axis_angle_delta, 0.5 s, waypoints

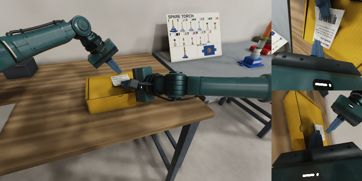R 537 60 93, 57 73 -37, 41 14 90, 0. L 618 94 108, 17 -54 -82, -27 78 -57, 0. Base. Head 2 36. Camera 117 3 369, 81 3 -59, 4 -100 0

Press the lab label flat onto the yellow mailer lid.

right position: -0.1 0.0 0.0; gripper: 0.0
left position: 0.1 -0.4 -2.8; rotation: -0.47 -0.69 0.55 0.2
base: 0.0 0.0 0.0
